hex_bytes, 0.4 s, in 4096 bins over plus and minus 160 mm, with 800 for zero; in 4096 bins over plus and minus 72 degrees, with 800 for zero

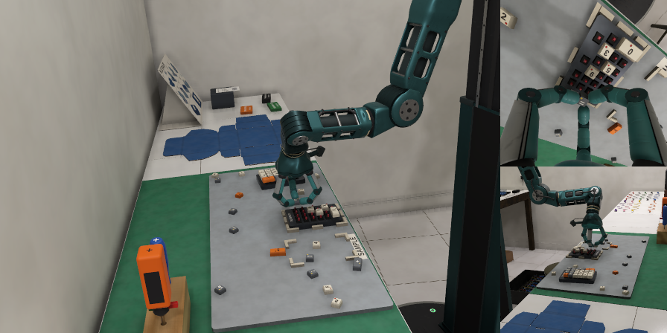R 65 603 1137, 0 100 0, 10 0 -99, 17, tips 0 -16 136, 15 8 137, -15 8 137. Base. Camera 663, -4 39 92, 100 9 0

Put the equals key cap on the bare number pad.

7F97DC81580180180EFCC8007E780E8198198197E680D819800800800
